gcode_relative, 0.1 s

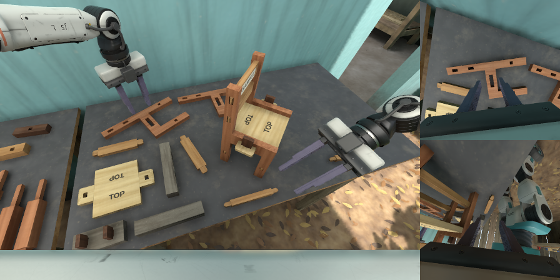R 322 -206 107, -29 75 -59, -92 -39 -5, 53. L 601 247 92, 0 -1 -100, 68 -74 1, 51. Base. Head 0 54. Camera 143 0 522, 58 0 -81, 0 -100 0

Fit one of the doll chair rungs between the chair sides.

T1 G91 G1 X0.4 Y3.8 Z-12.4 A0.9 B0.7 C-1.6 S53.0
